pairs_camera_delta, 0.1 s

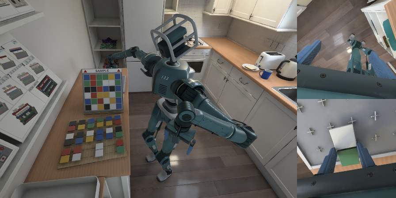R -395 -260 1623, -3 78 63, -100 2 -8, 46. L 133 210 678, -4 78 62, -76 -42 49, 110. Base. Camera 876, 4 -78 -62

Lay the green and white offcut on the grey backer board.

R: position x=+0 y=+5 z=+4 grip=-8 | L: position x=+0 y=+0 z=+0 | base forward=+0 left=+0 turn_left=+0.0
